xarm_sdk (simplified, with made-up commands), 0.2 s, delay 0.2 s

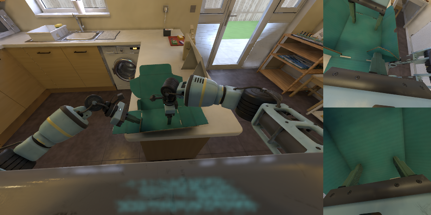R 472 -63 15, 0 0 -100, 100 2 0, 84. L 412 98 63, -8 -79 -61, -99 1 12, 0. Base. Head -3 49. Camera 95 -4 524, 66 -4 -75, -6 -100 0
right.set_servo_cartesian([471.7, -63.4, 14.8, 180.0, 0.0, 90.9])
right.set_gripper_position(651)
left.set_servo_cartesian([412.2, 98.4, 62.6, 169.3, -51.7, -81.9])
left.set_gripper_position(0)
base.move(0.0, 0.0, 0.0)
head.move(-3.2, 48.9)

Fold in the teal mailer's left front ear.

right.set_servo_cartesian([470.7, -63.7, 1.8, 180.2, 0.0, 90.9])
right.set_gripper_position(653)
left.set_servo_cartesian([399.8, 47.7, 44.0, 151.5, -50.0, -73.4])
left.set_gripper_position(4)
base.move(-0.1, 0.1, 0.0)
